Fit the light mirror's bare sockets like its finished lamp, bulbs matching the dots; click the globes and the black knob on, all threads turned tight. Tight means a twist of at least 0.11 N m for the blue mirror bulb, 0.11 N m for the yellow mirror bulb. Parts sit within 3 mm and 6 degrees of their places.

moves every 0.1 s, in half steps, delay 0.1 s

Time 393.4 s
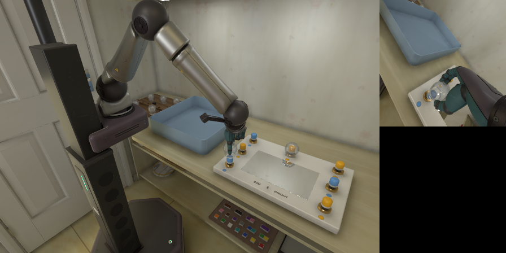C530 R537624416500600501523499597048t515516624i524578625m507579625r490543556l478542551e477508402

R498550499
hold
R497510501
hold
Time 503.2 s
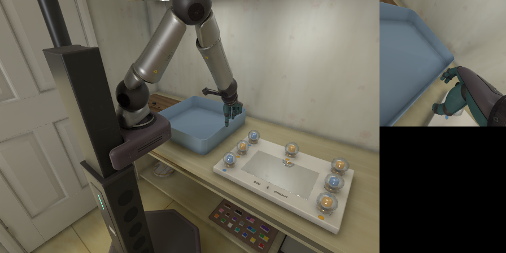C530 R542620470501600500539500592065t515507624i524587625m506587625r490541566l478538559e505498399

R395498616502474501500
R393498615502474501500
R395498616500474500500
R393498615500474500500
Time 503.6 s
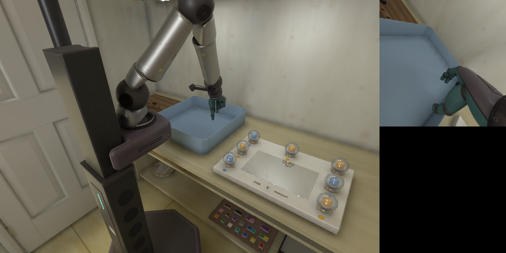C530 R526620488500600500525500597065t515507624i524587625m506587625r490541566l478538559e507498409

R395498616500474500500
R396498614500474500500
R396498614500474500500
R393498615502474501500
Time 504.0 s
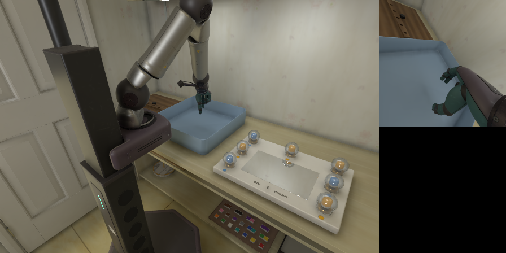C530 R508620509500600500509500600065t515507624i524587625m506587625r490541566l478538559e506498431

R393498615502474501500
R396498614500474500500
R396498614500474500500
R395498616501474498500e415502617
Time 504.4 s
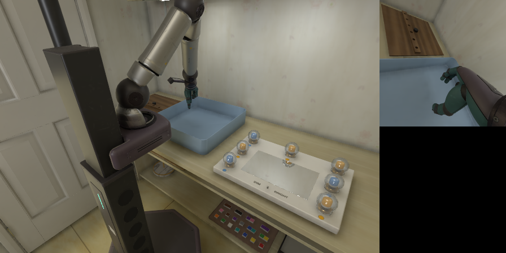C530 R491620528500600499495501600065t515507624i524587625m506587625r490541566l478538559e498498450

R395498616503474499500e403506613
R395498616502474501500e393510610
R395496616502474501500
R393496615500474500500
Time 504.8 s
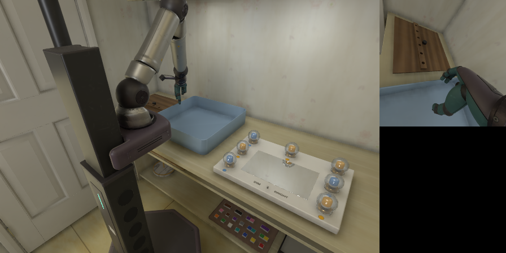C530 R475620547500600500481500598065t515507624i524587625m506587625r490541566l478538559e482499468

R393496615501474498500
R394496613501474498500
R394496613503474499500
R397498612502474501500
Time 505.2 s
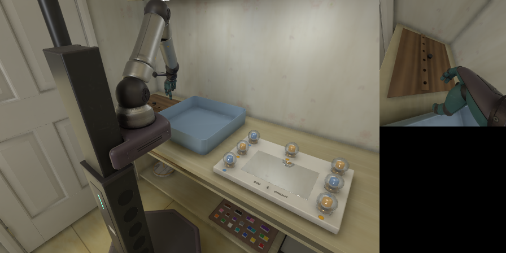C530 R460620563500600499469501595065t515507624i524587625m506587625r490541566l478538559e469503479

R397500612502474501500
R397506612500474500500e421584568
R398518610501474498500e426600569
R400534607503474499500e435620569
